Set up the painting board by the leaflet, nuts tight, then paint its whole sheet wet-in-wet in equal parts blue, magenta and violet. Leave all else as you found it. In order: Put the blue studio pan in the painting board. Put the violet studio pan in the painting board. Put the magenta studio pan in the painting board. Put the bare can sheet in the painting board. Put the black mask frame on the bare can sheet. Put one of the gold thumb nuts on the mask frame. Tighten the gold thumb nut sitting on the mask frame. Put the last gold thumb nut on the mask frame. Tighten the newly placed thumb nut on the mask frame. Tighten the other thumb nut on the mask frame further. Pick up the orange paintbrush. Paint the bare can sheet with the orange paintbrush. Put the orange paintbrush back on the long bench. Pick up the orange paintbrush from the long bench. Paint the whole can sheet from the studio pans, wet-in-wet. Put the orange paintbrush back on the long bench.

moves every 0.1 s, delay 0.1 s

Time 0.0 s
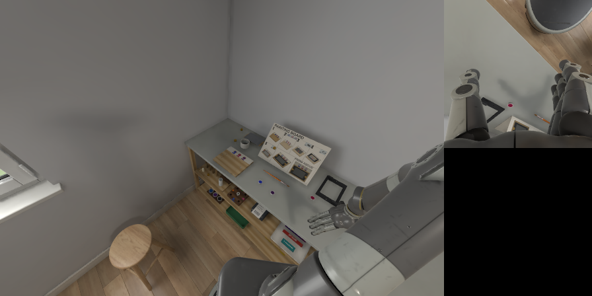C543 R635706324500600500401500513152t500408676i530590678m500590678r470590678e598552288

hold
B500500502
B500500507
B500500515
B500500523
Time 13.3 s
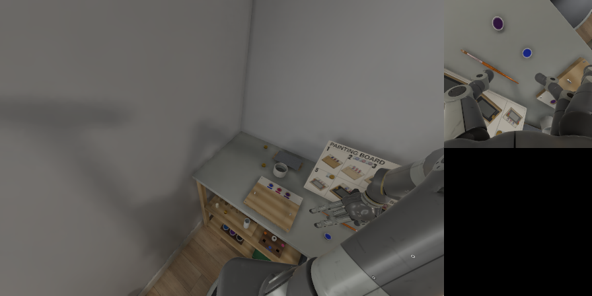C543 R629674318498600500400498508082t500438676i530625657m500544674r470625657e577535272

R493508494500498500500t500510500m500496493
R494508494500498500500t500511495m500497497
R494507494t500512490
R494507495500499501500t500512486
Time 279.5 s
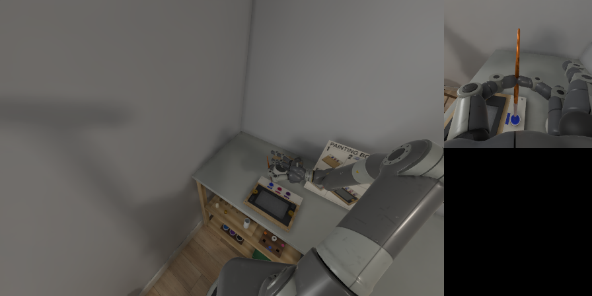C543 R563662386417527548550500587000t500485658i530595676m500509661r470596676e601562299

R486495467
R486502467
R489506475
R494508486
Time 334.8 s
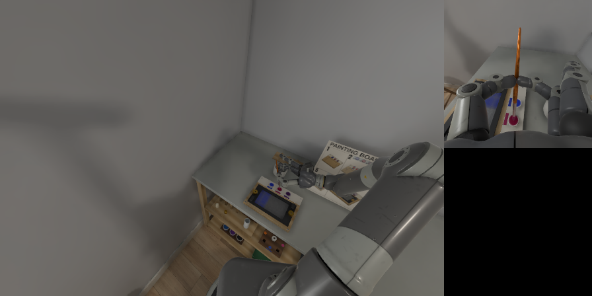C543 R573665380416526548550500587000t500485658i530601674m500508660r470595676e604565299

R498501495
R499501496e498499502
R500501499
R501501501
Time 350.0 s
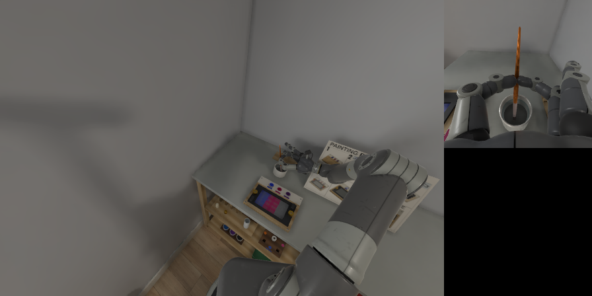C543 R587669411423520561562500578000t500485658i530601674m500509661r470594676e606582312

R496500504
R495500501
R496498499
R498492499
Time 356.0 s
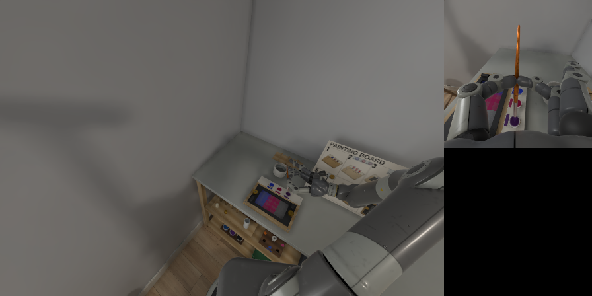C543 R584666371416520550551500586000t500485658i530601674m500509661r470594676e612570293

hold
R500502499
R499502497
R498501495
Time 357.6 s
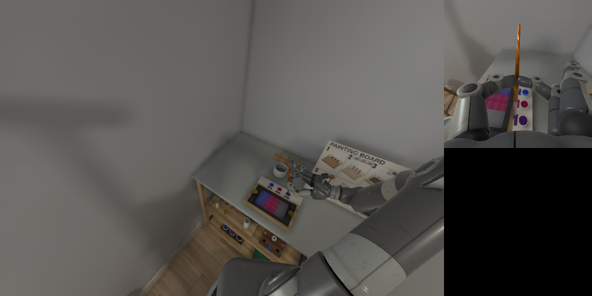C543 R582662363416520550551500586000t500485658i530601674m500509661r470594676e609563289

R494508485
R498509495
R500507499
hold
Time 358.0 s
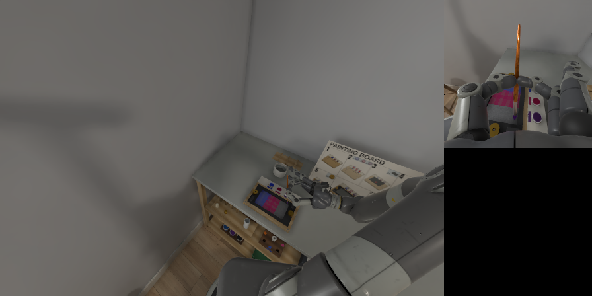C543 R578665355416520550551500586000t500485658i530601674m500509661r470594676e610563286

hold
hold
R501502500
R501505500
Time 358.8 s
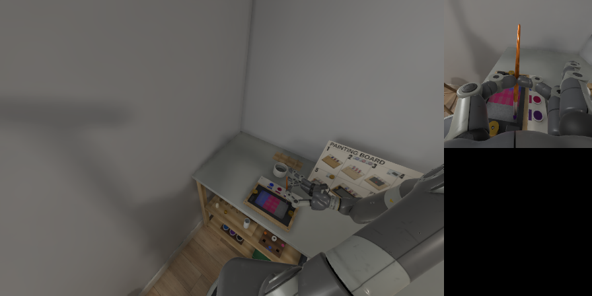C543 R578668355415520549550500586000t500485658i530601674m500509661r470594676e611565287

R469500459
R470500461
R480500477
R494500497
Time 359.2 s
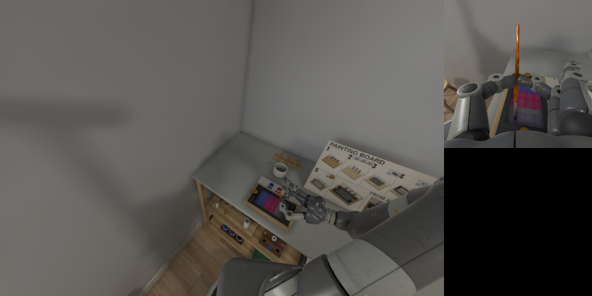C543 R566668340416520550551499586000t500485658i530601674m500509661r470594676e609559281

R512501519
R526500535
R532500542
R529500540
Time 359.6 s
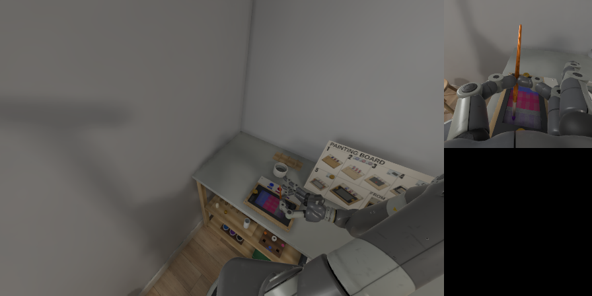C543 R570668346416520550551500586000t500485658i530601674m500509661r470594676e610561283

R516500526
R501500508
R485500484
R473500465
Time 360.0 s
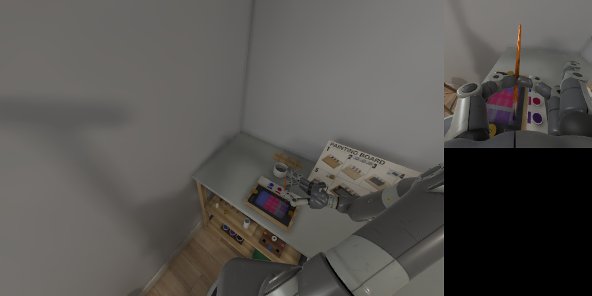C543 R577668357415520549550500587000t500485658i530601674m500509661r470594676e611565288

R468500457e493485487
R469500461
R480501478
R494501496
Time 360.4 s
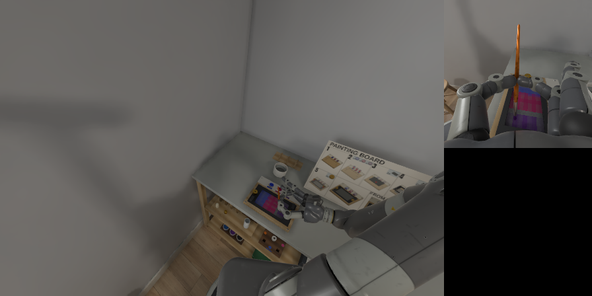C543 R564668341416520550551499586001t500485658i530601674m500509661r470594676e608559282

R512500518
R525500535
R531500542
R529500541
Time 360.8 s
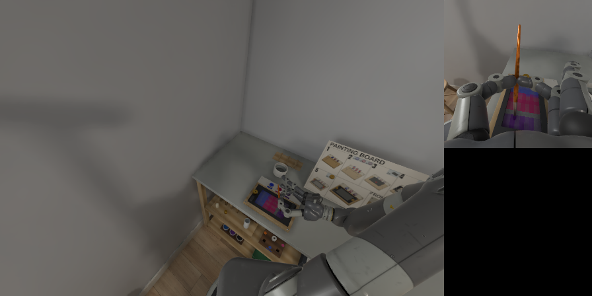C543 R568668347415520550550500586000t500485658i530601674m500509660r470594676e609561285

R513500529
R494500513
R479500489
R470500468
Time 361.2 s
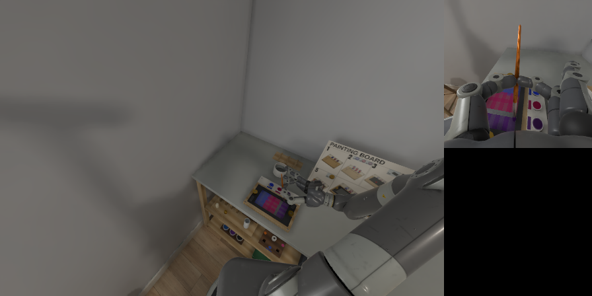C543 R574668359415520549550500587001t500485658i530601674m500509661r470594676e609565290

R468500458
R470500460
R480500476
R494500496
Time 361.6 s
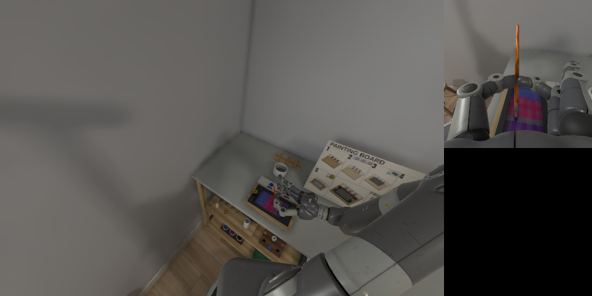C543 R559668343416520550551499586001t500485658i530601674m500509660r470594676e607559284

R512501519
R525501536
R531500543
R530500540
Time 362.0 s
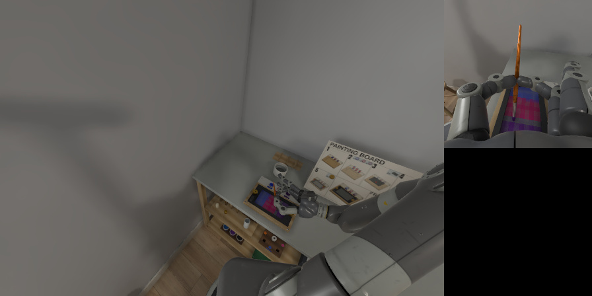C543 R564668350415520550550500586001t500485658i530601674m500509661r470594676e608561287

R517500525
R502500507
R485500483
R473500465
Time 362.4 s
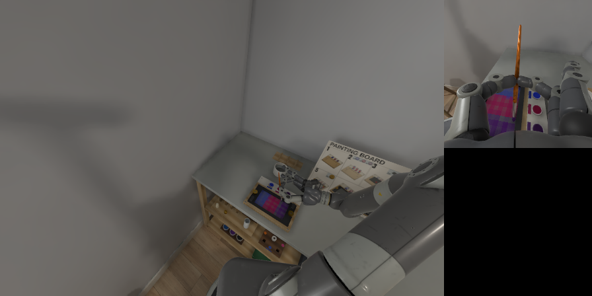C543 R572668361415520549550500587001t500485658i530601674m500509660r470594676e609565291

R468500458
R470500461
R480501477e496494496
R494500496
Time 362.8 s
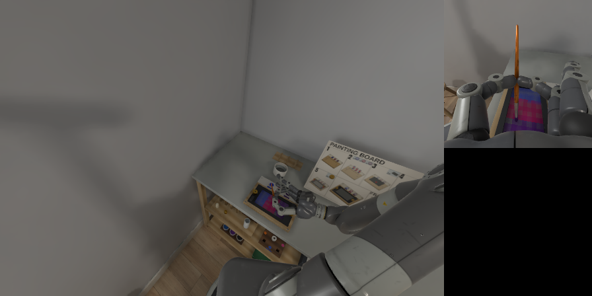C543 R558668344416520550551499586001t500485658i530601674m500509660r470594676e607559285

R511500519
R525500536
R531500543
R530499539
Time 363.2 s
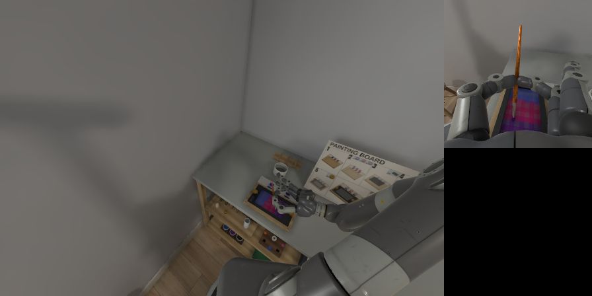C543 R564668354415520549550500586001t500485658i530601674m500509661r470594676e608562289

R520495522
R509490502
R498488480
R492489467
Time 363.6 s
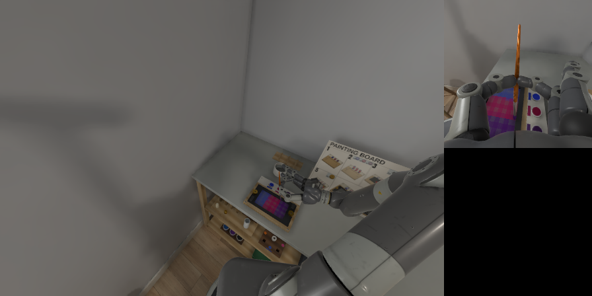C543 R572665360415520549550500587001t500485658i530601674m500509660r470594676e607561288

R492492472
R494496482
R497499492
hold
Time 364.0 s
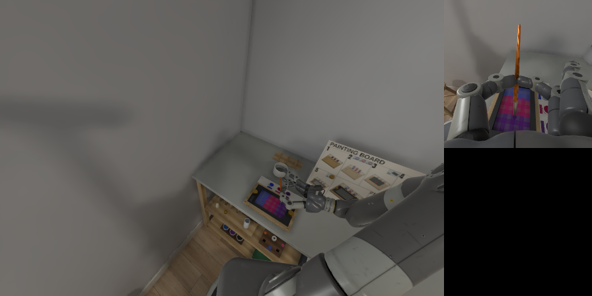C543 R569662350416520550551499586001t500485658i530601674m500509660r470594676e606557284

hold
hold
R500492500
R501484503
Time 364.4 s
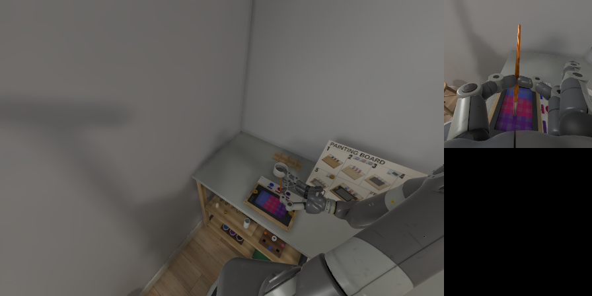C543 R568662349415520550551500586001t500485658i530601674m500509660r470594676e605556283

R504478517500501500500
R508476533500502500500
R511481545500503500500
R513488552500503500500
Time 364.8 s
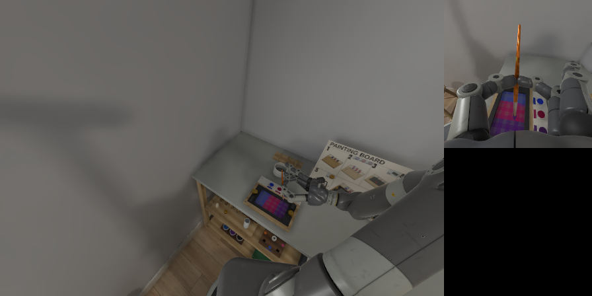C543 R571653359417520551552500585001t500485658i530601674m500509660r470594676e600553285

R515495555500504500500
R516498557500504500500
R515500557500504499500
R515501556500505499500
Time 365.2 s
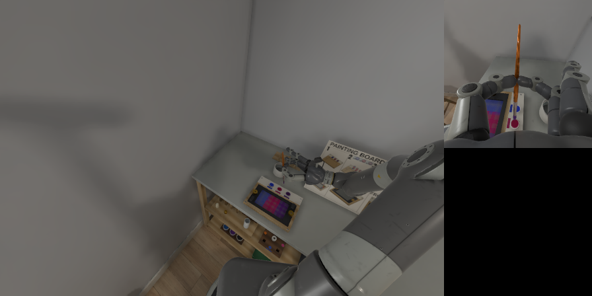C543 R577650381418521554555500584000t500485658i530601674m500509660r470594676e601558293

R514501552500505500500
R512502546500505500500
R510503537
R508504528500503499500
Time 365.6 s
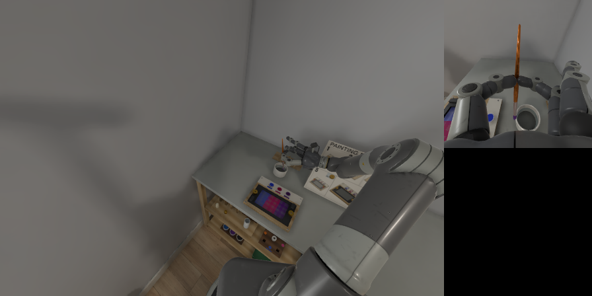C543 R583651403421521557559500581000t500485658i530601674m500509660r470594676e601566304

R506506516500503499500
R502507507
R501505502
hold
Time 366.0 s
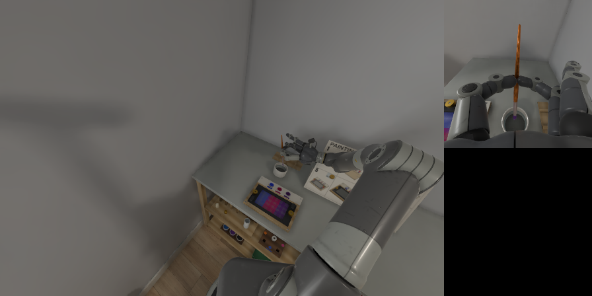C543 R586653412422522559561500580000t500485658i530601674m500509660r470594676e602571308

hold
hold
R501508499
R501518499
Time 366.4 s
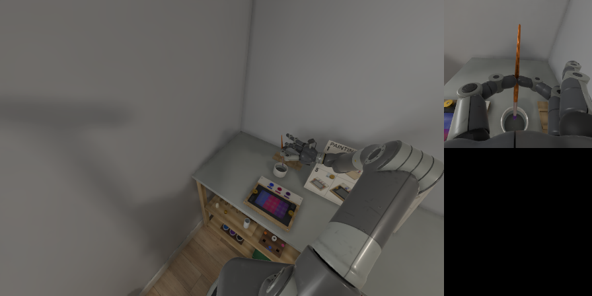C543 R586653412423522560561500579000t500485658i530601674m500509660r470594676e602571308

R501529500500501500500e505516509
R501534500
R499529500
R500519500
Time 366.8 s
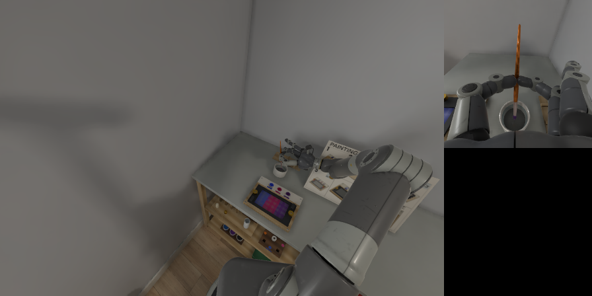C543 R586665412423522560562500579000t500485658i530601674m500509660r470594676e605578311

R500508501
R499502503
R496500503
R494500501
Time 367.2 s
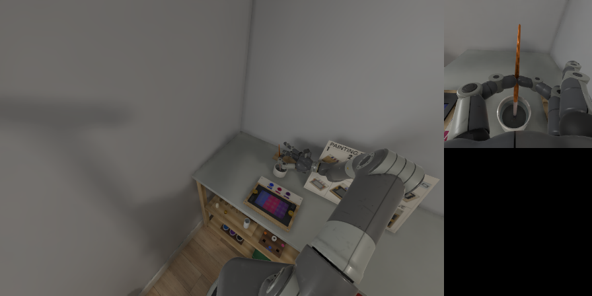C543 R586670412423522560562500579000t500485658i530601674m500509660r470594676e606582313

R495499497
R498499494
R502500493
R504500494
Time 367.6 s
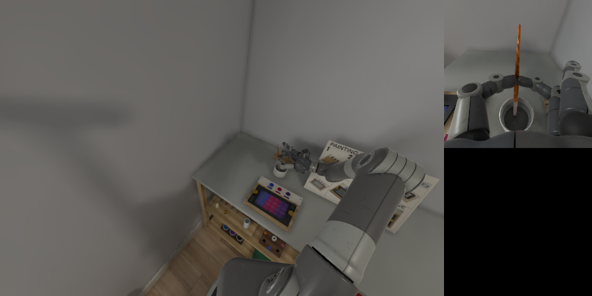C543 R585670412423522560562500579000t500485658i530601674m500509660r470594676e605581312

R506500497
R507500499
R507500502
R505500505
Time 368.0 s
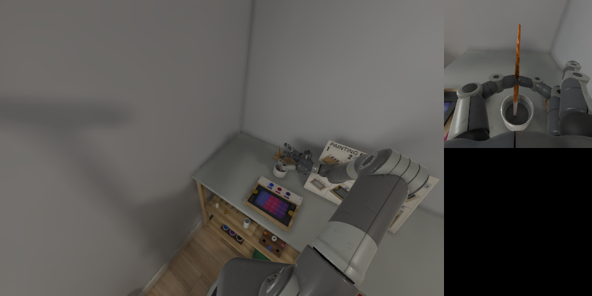C543 R587670410423522560562500579000t500485658i530601674m500509660r470594676e606582312

R502500507
R499500507
R496500506
R493500504
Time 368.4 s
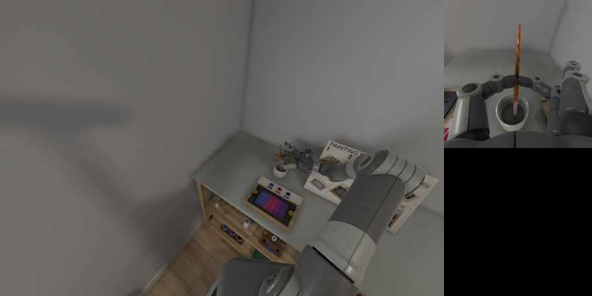C543 R588670412423522560562500579000t500485658i530601674m500509660r470594676e606583313

R492500500
R493499497
R496499495
R498500493
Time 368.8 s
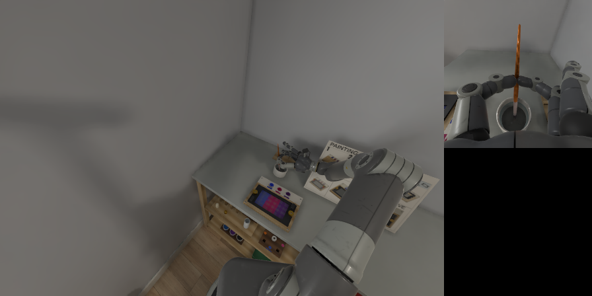C543 R585670413423522560562500579000t500485658i530601674m500509660r470594676e605582313

R501500493
R504500494
R506500497
R507500500
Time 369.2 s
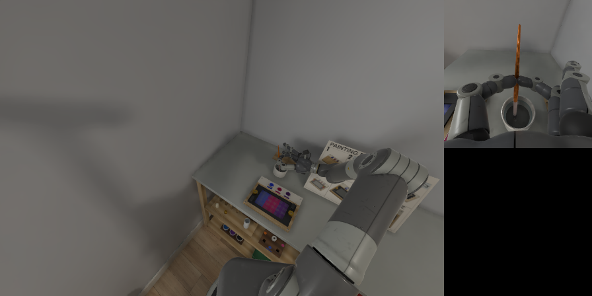C543 R585670410423522560562500579000t500485658i530601674m500509660r470594676e606581312

R505500503
R501500505
R498500504
R497498502
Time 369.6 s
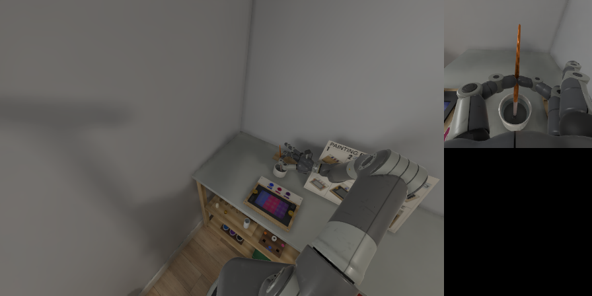C543 R587670411423522560562500579000t500485658i530601674m500509660r470594676e606582312

R497491500
R498482500
R500468499500500499500
R504461494498500498500
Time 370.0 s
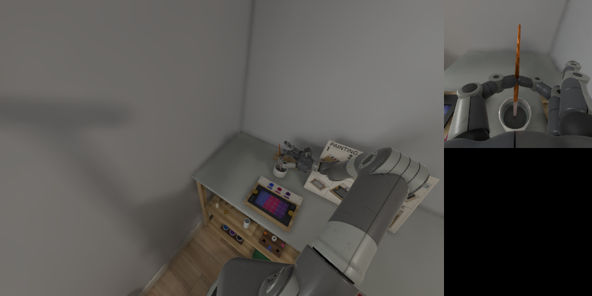C543 R586666412423522560562500579000t500485658i530601674m500509660r470594676e605579311

R515470477494501492500
R526487459491502487500
R532496451490503484500
R534500449489502482500
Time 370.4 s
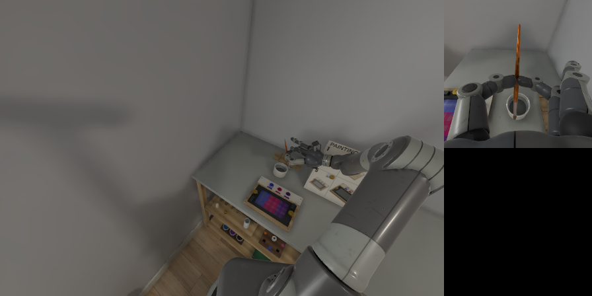C543 R592654402428535560564499577000t500485658i530601674m500509661r470594676e599563303

R533502449488502482500
R534502448488502482500
R534502448488502482500
R533502449488502481500
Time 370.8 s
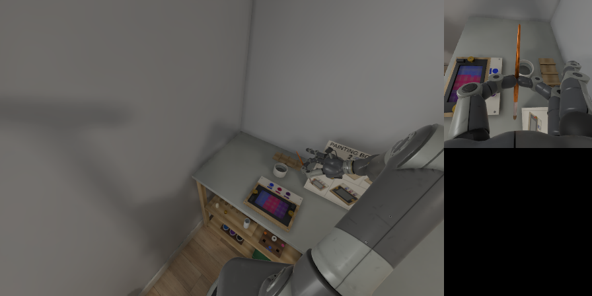C543 R607655379444562555567495574000t500485658i530601674m500509661r470594676e589548292

R532503449488501481500
R533503449488501481500
R533503449489501481500
R533504450489501481500
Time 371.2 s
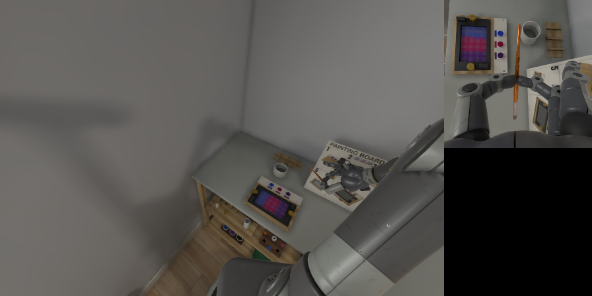C543 R622656356466583544567489573000t500485658i530601674m500509661r470594676e579539284

R532510451489501482500
R530517454490501482500
R526527460491500484500
R522535467492500487500
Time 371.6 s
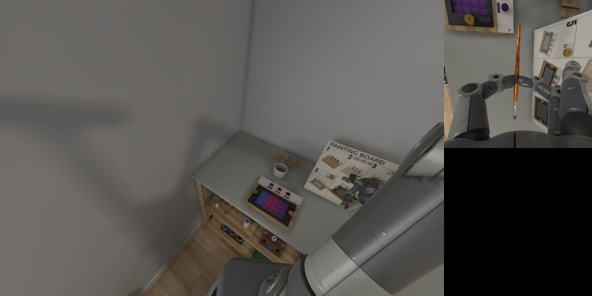C543 R637662332493595530564481574000t500485658i530601674m500509660r470594676e573534279

R516542476494500490500
R511544484496500493500
R506540491497500496500
R503532496
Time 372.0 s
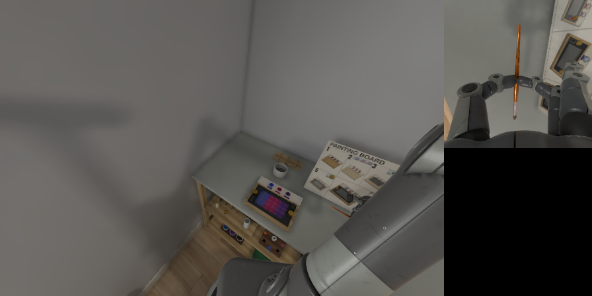C543 R644680322505597523562479576000t500485658i530601674m500509660r470594676e581539283

R500522499
R500513499500500499500
R500506499
hold
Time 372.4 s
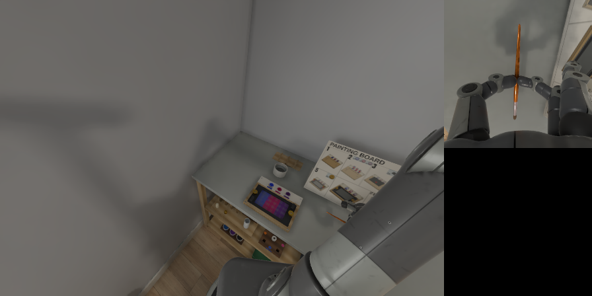C543 R644688322506597522561479576000t500485658i530601674m500509660r470594676e585542285

hold
hold
R499512501
R498522501499500499500
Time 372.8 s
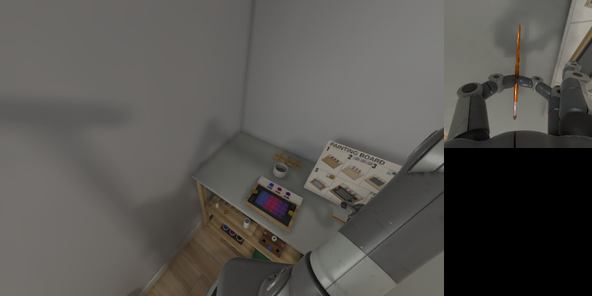C543 R644689322506597522561479576000t500485658i530601674m500509661r470594676e587543285

R499521501
R500513500
R500509499
R500509500
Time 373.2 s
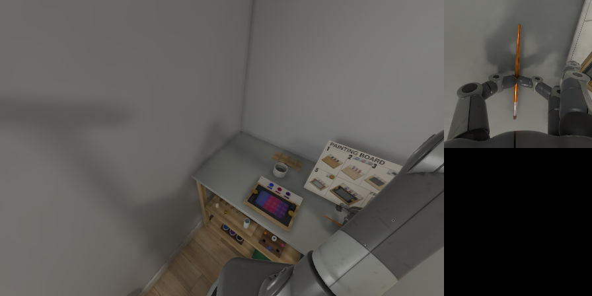C543 R644697322507597521561479576000t500485658i530601674m500509660r470594676e590546287

R500507500
R500505500
hold
hold
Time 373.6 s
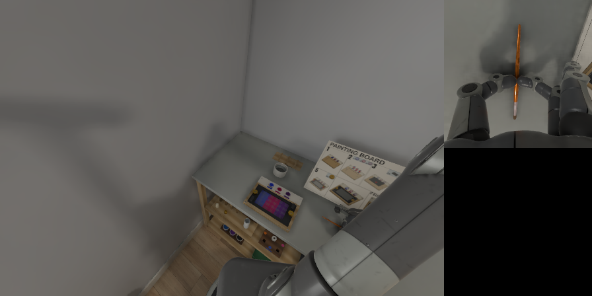C543 R644700322507597521561479576000t500485658i530601674m500509660r470594676e593548287

hold
R500500500500499500500t500504497i500505497m500493497
Rt500501499i500502499m500498499
Rt500499500i500501500m500501500
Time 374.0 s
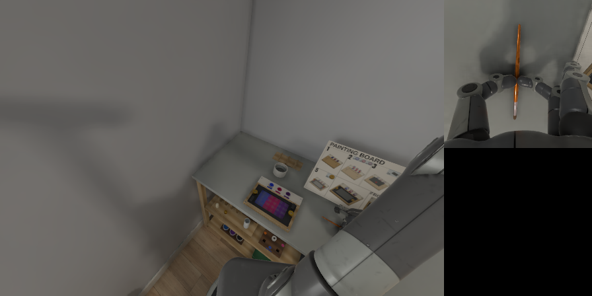C543 R644700322507597522561479577000t500485658i530601674m500509661r470594676e593548287

R500498500t500498500i500499500m500502500
R500495500t500496500m500504500
R500490500t500494500i500504498m500509500r500506498
R499482500t500486502i500513492m500515500r500515492
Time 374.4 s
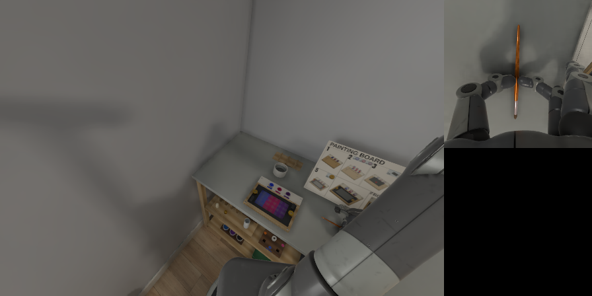C543 R644699322506597522561479577006t500482658i530601674m500511661r470595676e591547287

R499476500t500490501i500515490r500517491
R500479500i500510493r500516490
R500486500t500498499i500506495r500514490
R501494500i500505496r500512491
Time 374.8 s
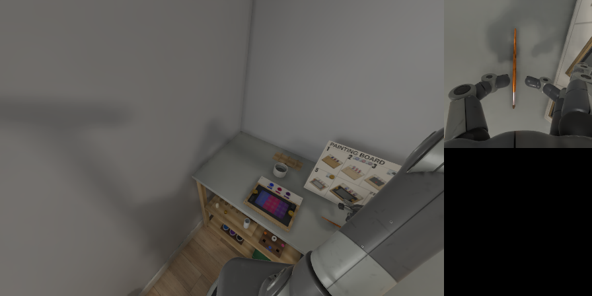C543 R644690322507597522561479577029t500472659i530614666m500525661r470613666e585542285

Ri500505496r500509493
Ri500506495m500500499r500505496
hold
R500499500t500497500i500505496m500504500
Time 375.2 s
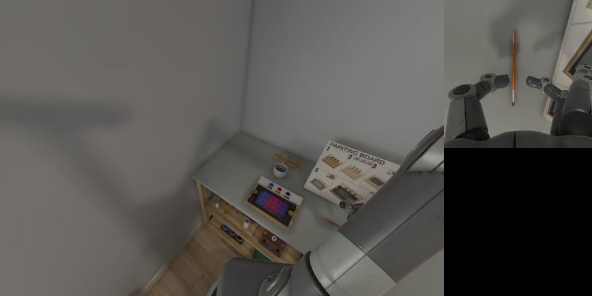C543 R644689322506597522561479577030t500472658i530618663m500525661r470624657e585542285

R500493500t500490502m500512504
R499486500t500487510i500505496m500520517
R496475497498500501500t500475518i500505496m500525517
R494466495495500502500t500472515m500521510
